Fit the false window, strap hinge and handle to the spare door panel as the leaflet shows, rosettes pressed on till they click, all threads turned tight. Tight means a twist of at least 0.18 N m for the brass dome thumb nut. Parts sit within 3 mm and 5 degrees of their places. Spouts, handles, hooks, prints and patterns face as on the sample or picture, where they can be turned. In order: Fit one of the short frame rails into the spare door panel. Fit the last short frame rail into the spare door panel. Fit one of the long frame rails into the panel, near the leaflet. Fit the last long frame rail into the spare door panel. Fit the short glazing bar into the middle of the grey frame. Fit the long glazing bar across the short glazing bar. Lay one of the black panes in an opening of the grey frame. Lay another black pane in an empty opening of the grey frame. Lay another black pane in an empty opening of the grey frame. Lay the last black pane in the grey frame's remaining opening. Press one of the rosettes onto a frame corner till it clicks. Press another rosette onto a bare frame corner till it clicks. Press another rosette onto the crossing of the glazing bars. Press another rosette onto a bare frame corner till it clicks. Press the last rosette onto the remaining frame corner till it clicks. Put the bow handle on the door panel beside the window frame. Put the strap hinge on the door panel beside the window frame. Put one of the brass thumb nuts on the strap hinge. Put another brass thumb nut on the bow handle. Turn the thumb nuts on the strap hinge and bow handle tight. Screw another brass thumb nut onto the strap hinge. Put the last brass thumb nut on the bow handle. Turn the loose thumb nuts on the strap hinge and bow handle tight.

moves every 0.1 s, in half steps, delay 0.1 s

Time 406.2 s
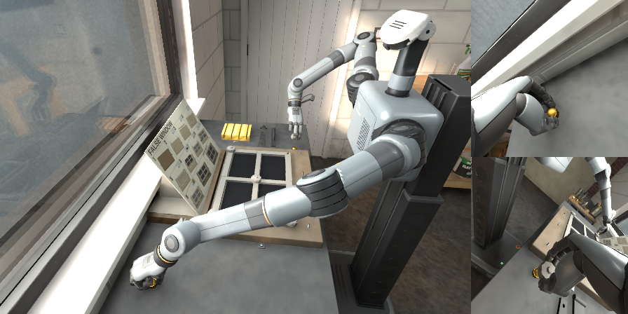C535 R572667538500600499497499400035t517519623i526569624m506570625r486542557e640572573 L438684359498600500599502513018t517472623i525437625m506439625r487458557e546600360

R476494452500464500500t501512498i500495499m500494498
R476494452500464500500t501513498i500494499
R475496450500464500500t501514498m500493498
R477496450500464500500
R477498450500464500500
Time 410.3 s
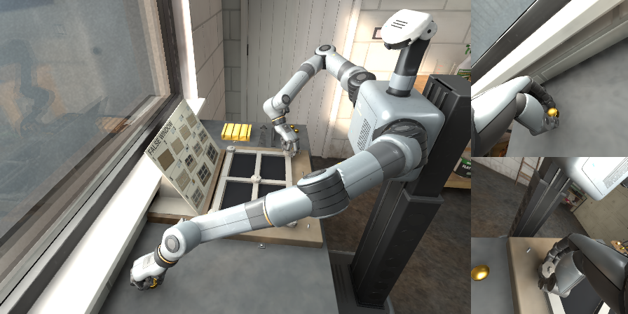C535 R559673512500600500560500420032t517519623i525566624m506568623r486543556e603585576 L438684359498600500599502513018t517472624i525437625m506439625r486457556e546600360

R499502501
R500498500
R500494500
Rt502529492i499486496m500486495
Rt502524495i499488497m500487496
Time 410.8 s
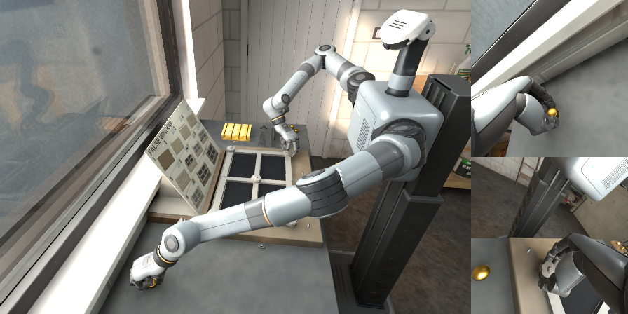C535 R559672512501600500560499420032t517520623i525568625m506570624r486543556e603584576 L438684359498600500599502513018t517472624i525437625m506439625r486457556e546600360

Rt502527493i499487496m500486495
Rt503530491i499485495m500484494
Rt502524494i499488496m500487495 L500498500
Rt501508499i500496499m500496499 L500478500
R500496500t500499500i500501500m500501500 L503456500e506464487
R500494500t500499500i500501500m500501500 L521452497500492500500
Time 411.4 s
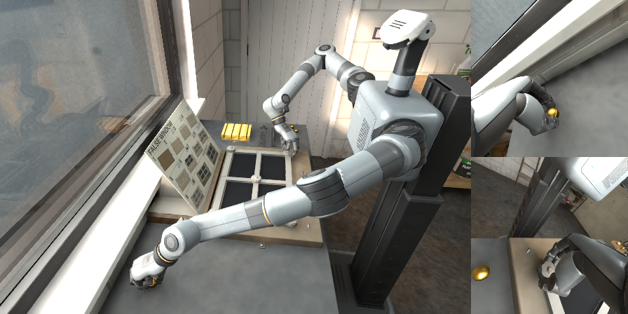C535 R559672512501600500560499420034t517519623i526569625m506570625r486543556e603584576 L438680359498600500599502513018t517472624i525437625m506439625r486457556e546596359

R500492500t500498500i500501500m500502500 L545458495500484500500t500491498i499507498
R501476499t500498500i500502500m500502500 L566464492501476499500
R499462501500502500500t500495500i501507500m500505500r500499502 L580468489501470499500t500489497i499508497m500503499
R487464515500514500500t500492500i501512500m500510500r500499505 L587474490500468497500t501487497i499509497m500504499
R470472527500526500500t500495500r500498506 L589476491500468497500m500504498
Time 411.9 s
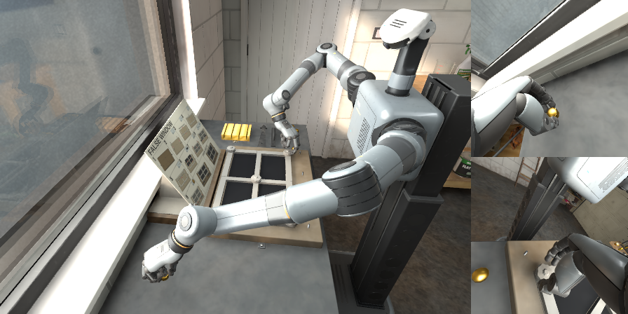C535 R558666513500600500559499419044t517515624i526574625m506575625r487542557e606581577 L454670357499600499594501533018t516472623i525438625m506439625r486457556e560584345

R461484535500534500500r500498506 L586478491501468499500
R459490536500536500500r500499505 L584480490501468499500t503487496
R459492536500536500500r500500504 L584486490501468499500
R458494535500536500500t500501500 L582490490500470497500
R459494536500536500500 L565500491501478496500
